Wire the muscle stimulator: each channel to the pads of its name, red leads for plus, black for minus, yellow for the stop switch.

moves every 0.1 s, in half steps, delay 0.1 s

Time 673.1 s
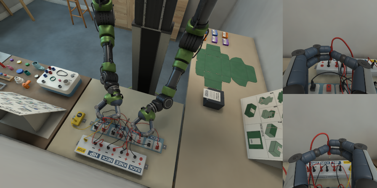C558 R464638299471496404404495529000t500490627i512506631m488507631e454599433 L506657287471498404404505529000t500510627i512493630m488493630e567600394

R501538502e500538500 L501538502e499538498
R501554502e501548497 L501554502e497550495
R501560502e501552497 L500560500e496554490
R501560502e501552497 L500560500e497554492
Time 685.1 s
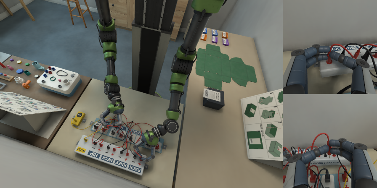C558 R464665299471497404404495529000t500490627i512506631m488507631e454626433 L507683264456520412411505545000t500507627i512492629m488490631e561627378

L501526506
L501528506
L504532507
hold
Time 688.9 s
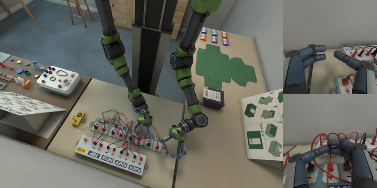C558 R505680288471496404404496529000t500490627i512506631m488507631e466626400 L541669267456521412411504545017t500518629i512483631m488484630e562628387

hold
hold
hold
hold
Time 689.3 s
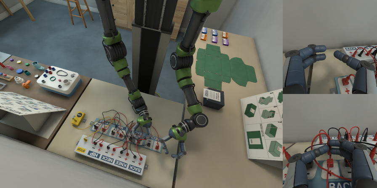C558 R505683288471496404404496529000t500490627i512506631m488507631e468625397 L541669267456521412411504545017t500518629i512483631m488484630e561628387

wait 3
R498498501
hold
hold
R504496518502500499500
R507492531501500497500
R501496532
R492502521 L498498504
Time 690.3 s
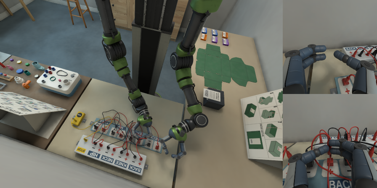C558 R505683289471497404404496529000t500490627i512506631m488507631e467626400 L541669267456521412411504545017t500518629i512483631m488484630e561628387

R489518509
R494530501
R508526495
R524514492
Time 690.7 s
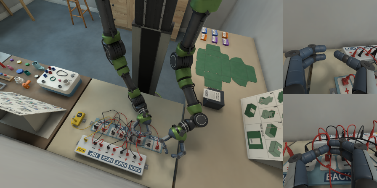C558 R504685292471497404404497529000t500490627i512506631m488507631e467626400 L541669267456521412411504545017t500518629i512483631m488484630e561628387

R532502491
R532496491
R518484498
R500470504
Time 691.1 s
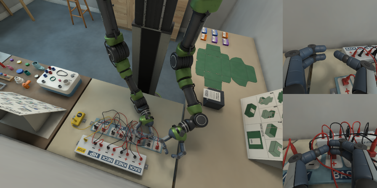C558 R508687290471497404404497529000t500490627i512506631m488507631e473624394 L541669267456521412411504545017t500518629i512483631m488484630e561628387

R479470508
R465480505
R469492491
R478500481
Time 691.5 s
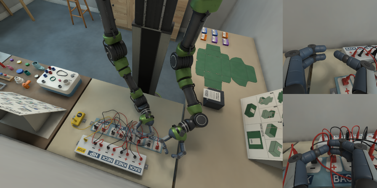C558 R507683290471497404404497529000t500490627i512506631m488507631e468626399 L541669267456521412411504545017t500518629i512483631m488484630e561628387

R490502480
hold
hold
R499498503
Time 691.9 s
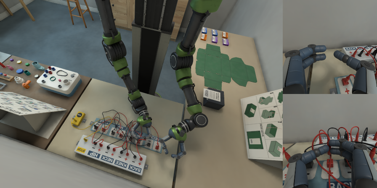C558 R504683287471497404404497529000t500490627i512506631m488507631e468625398 L541669267456521412411504545017t500518629i512483631m488484630e561628387

hold
R500498504
R508502514503500501500
R516508525
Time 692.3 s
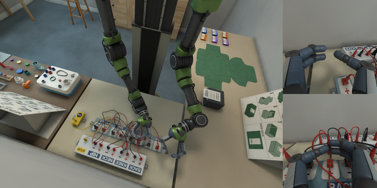C558 R504683287471497404404497529000t500490627i512506631m488507631e468625398 L541669267456521412411504545017t500518629i512483631m488484630e561628387

R516518525
R506524517
R484520512
R463510516
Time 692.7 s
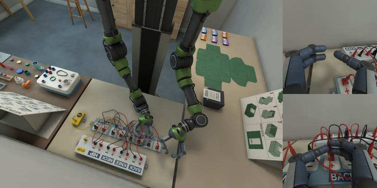C558 R507685291471498404404496529000t500490627i512506631m488507631e469625398 L541669267456521412411504545017t500518629i512483631m488484630e561628387

R448502518 L498498501
R444498521
R460498516
R483496506
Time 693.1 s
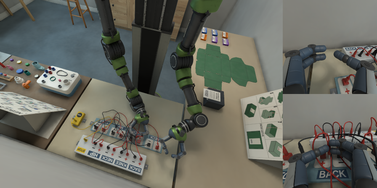C558 R500687293471498404404496529000t500490627i512506631m488507631e465626402 L541669267456521412411504545017t500518629i512483631m488484630e561628387

R521488492
R548480479
R550476466
R530480462
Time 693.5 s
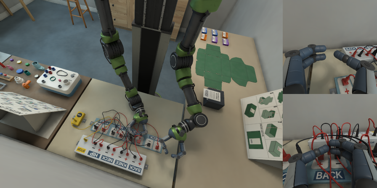C558 R500686293471498404404497529000t500490627i512506631m488507631e465626402 L541669267456521412411504545017t500518629i512483631m488484630e562628387

R512486471
hold
hold
hold
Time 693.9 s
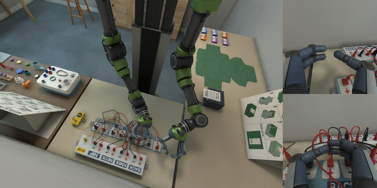C558 R505683287471498404404496529000t500490627i512506631m488507631e468625398 L541669267456521412411504545017t500518629i512483631m488484630e562628387

hold
R501502509
R501506513498500501500
R499510510
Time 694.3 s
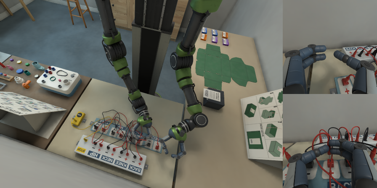C558 R505683287471498404404497529000t500490627i512506631m488507631e468625398 L541669267456521412411504545017t500518629i512483631m488484630e561628387

R497510502
R496510493
R496508493
R498508497
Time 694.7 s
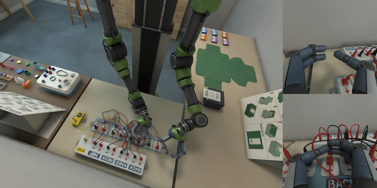C558 R504685288471497404404496529000t500490627i512506631m488507631e469625396 L541669267456521412411504545017t500518629i512483631m488484630e561628387

R499508503
R499510506
R498512508
hold
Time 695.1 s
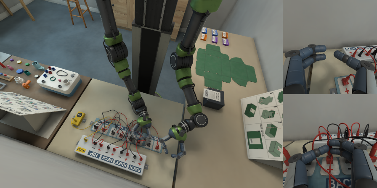C558 R504687287471497404404496529000t500490627i512506631m488507631e470624394 L541669267456521412411504545017t500518629i512483631m488484630e561628387

hold
hold
hold
R500500504
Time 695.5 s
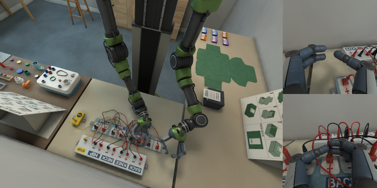C558 R504687288471497404404496529000t500490627i512506631m488507631e471624394 L541669267456521412411504545017t500518629i512483631m488484630e562628387

R499500506
R499502506
R499504506
hold
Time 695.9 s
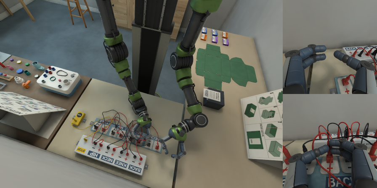C558 R505687288471497404404496529000t500490627i512506631m488507631e471624394 L541669267456521412411504545017t500518629i512483631m488484630e562628387

hold
hold
R499500503t500510494
R498498501502500499500t500506496i500494495m500494495
R499494498510500496500t500499500i500503498m500503498
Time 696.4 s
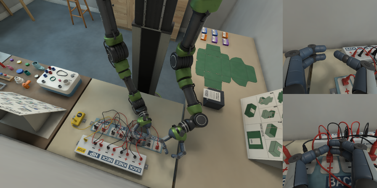C558 R505687288471497404404496529000t500490627i512506631m488507631e471624393 L541669267456521412411504545017t500518629i512483631m488484630e561628387

R500492496517500494500t500493502i500510499m500509499
R500488496524500492500t500492503i500511500m500510500
R500488496524500492500t500492503m500509501
R499492498518500496500t500497501i500504500m500504500
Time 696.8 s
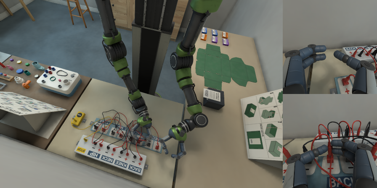C558 R505687287471506405404497529011t500485628i512513630m488513630e468625398 L541669267456521412411504545017t500518629i512483631m488484630e561628387

Ri500501500m500501500
hold
hold
Rm500500501
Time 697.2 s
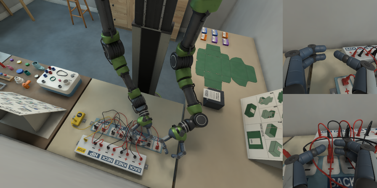C558 R505686287471514405404496529018t500482629i512517630m488517630e465626402 L541669267456521412411504545017t500518629i512483631m488484630e562628387

hold
R499492503
R501486502t500503500i500497500m500498500
Rt500502499i500499500m500498499
R500492500t500504498i500497499m500496498
R500496500t500501500i500499500m500499500
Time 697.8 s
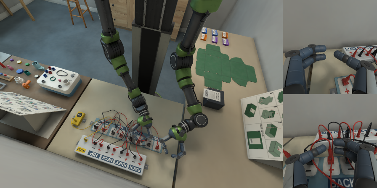C558 R505685286471514405404496529015t500484629i512516630m488516631e464626403 L541669267456521412411504545017t500518629i512483631m488484630e561628387

R500500500t500502499i500498499m500498499
R501504502t500500501i500499500m500500501
R499506503i500500501
R499508503i500500501
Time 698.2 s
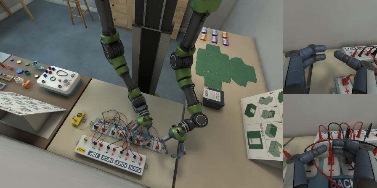C558 R505685286471514405404496529011t500485628i512514630m488514630e465626402 L541669267456521412411504545017t500518629i512483631m488484630e561628387

R499508503
hold
hold
hold
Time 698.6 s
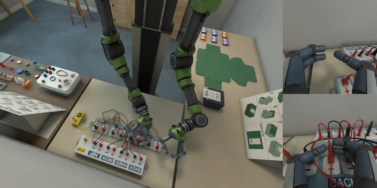C558 R505686286471514405404496529012t500485629i512514631m488514631e465626401 L541669267456521412411504545017t500518629i512483631m488484630e561628387

R498500501t500504500i500496500m500496500
R497500502i500495500m500495500
Rt500505500i500495500m500495500
Rt500499500i500495500m500494500
Ri500495500m500499499
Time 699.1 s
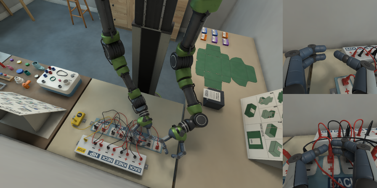C558 R505686286471514405404496529006t500488630i512510631m488512632e465626401 L541669267456521412411504545017t500518629i512483631m488484630e561628387

Ri500494500
Ri500494499
Rt500505497i500497497m500495497
Rt500514491i500491493m500488494
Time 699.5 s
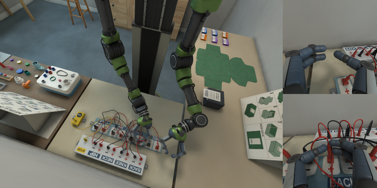C558 R505686286471514405404496529006t500486630i512507632m488511631e465626401 L541669267456521412411504545017t500518629i512483631m488484630e561628387

Rt500521484i500486489m500483490
R498498504t500521483i500485489m500482489
R499500506t500519486
R498502508
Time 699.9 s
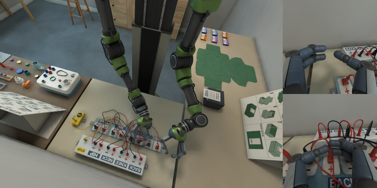C558 R505686286471514405404496529000t500490627i512505630m488509630e465626401 L541669267456521412411504545017t500518629i512483631m488484630e562628387

R499504506t500517488
R497510507
R497516507
R495522508
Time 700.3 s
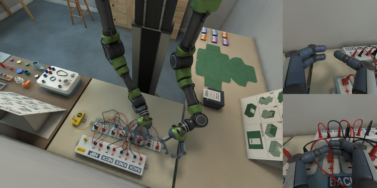C558 R505686287471514405404496529000t500490626i512505629m488509631e465626402 L541669267456521412411504545017t500518629i512483631m488484630e562628387

R495524508
R494524509
hold
R495510508
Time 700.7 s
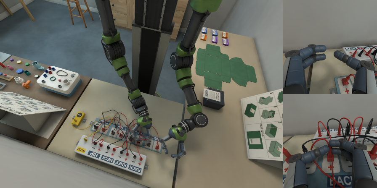C558 R505688287471513405404497529000t500490626i512506629m488509631e466626400 L541669267456521412411504545017t500518629i512483631m488484630e562627387

R497504507i500485490
R497500507t500512493i500491494m500489492
R499498506t500501500i500502499m500499497
Rt500493503i500510501m500507499
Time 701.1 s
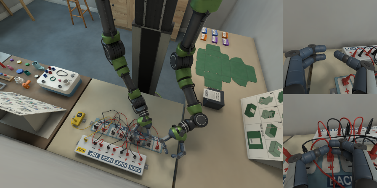C558 R505688287471514405404497529000t500490626i512505629m488509631e466626401 L541669267456521412411504545017t500518629i512483631m488484630e562628387

R499498503t500492503i500511501m500508500
Rt500492503i500510501m500508500
Ri500505501m500504501
Rt500499501i500501500m500501500
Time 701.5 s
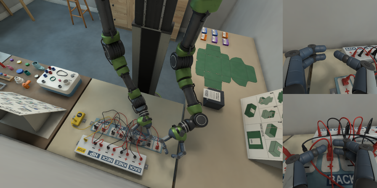C558 R505688287471514405404496529016t500483629i512516630m488516630e466626401 L541669267456521412411504545017t500518629i512483631m488484630e561628387

hold
Rt500501500m500499500
R500498504i500499500 L499498503
R503492512499498498500 L497496507502500499500
R507482526495496496500 L496496512505500497500
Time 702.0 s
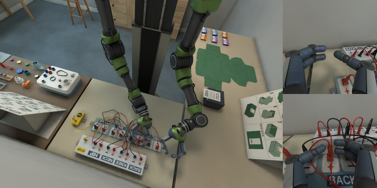C558 R505688287471514405404496529018t500482630i512517631m488517630e466626401 L541669267456521412411504545017t500518629i512483631m488484630e561628387

R510460543495492492500 L495494518510498496500
R510442557496488490500 L492492521513498494500
R504424559503486489500 L491490527517496494500
R489418554510486489500t500496500i500504500m500504500 L488488534519496493500
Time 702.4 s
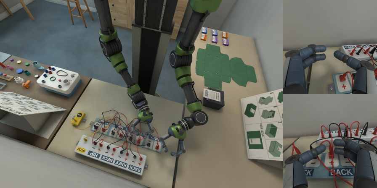C558 R507681294476514404403501524017t500482630i512516631m488516630e461627409 L540669270458527413411504545017t500518629i512483631m488484630e561627390

R470418547520486490500t500488500i500512500m500513500 L489488535521496492500
R456426542528488492500t500480507i500520507m500521507 L487488536522494493500t500504500i500496500m500495500
R438442541530492495500t500483508i500518508m500518508 L489488535522494493500t500513500i500488500m500487500
R426460540532498499500t500489506 L489488535522494493500t500520508i500480508m500479508
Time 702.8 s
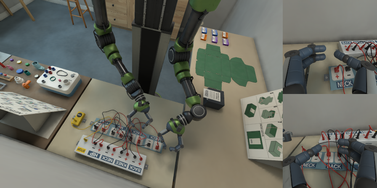C558 R502668302485527405401504517045t500468634i512530634m488530634e450627425 L539667275462540417409502542021t500519629i512482631m488482630e560627396

R414476540533502500500 L489488535524494492500t500517508i500482508
R406486538533506500500 L489488535522492493500
R401490538532508499500 L487488536522492493500
R401492538532510499500 L488488538522490493500
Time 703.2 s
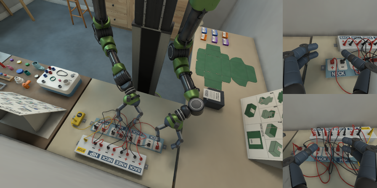C558 R487665309484546412402501518059t500461637i512538639m488538638e446624438 L537666281467552421408501539058t500538637i512463639m488463638e559626402

R401492538531510497500 L488488538522490493500t500501500
R404492539530510495500 L488488538522490493500
R406490538527512495500 L489488535520490494500
R414492535525512494500 L490490532517492494500
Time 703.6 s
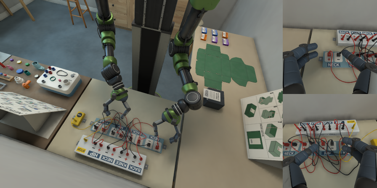C558 R470664316481561423403500524059t500461637i512538639m488538638e450622447 L535664288474564427406500533060t500539637i512462639m488463638e560624408

R430494527520510494500 L493492526514492496500
R449496520514506496500 L494494520511494495500
R471496511508504497500
L497498507
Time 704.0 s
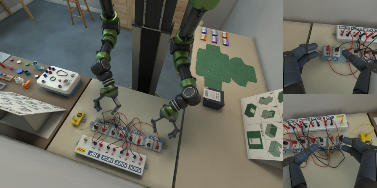C558 R459663320480570431404500528059t500461637i512538639m488538638e458621450 L534663292480570432404500529060t500539637i512462639m488463638e562624411

L499498503
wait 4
L500500500
R502500499
hold
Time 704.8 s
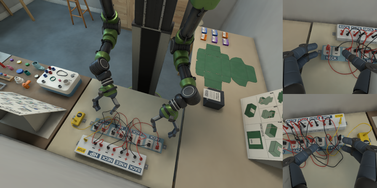C558 R458663321480571432404500529059t500461637i512538639m488538638e459621449 L534663293480571432404500529060t500539637i512462639m488463638e562623412

hold
R501500502
L501500502
hold
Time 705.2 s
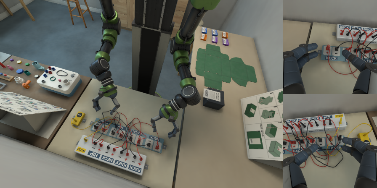C558 R458663320480571432404500529059t500461637i512538639m488538638e458621449 L534663292480571432404500529060t500539637i512462639m488463638e562624412

hold
hold
hold
hold
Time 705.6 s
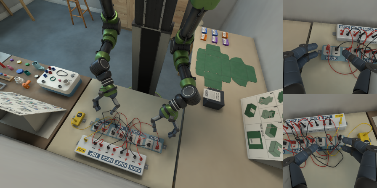C558 R458663321480571432404500529059t500461637i512538639m488538638e458621449 L534663293480571432404500529060t500539637i512462639m488463638e562623412

done
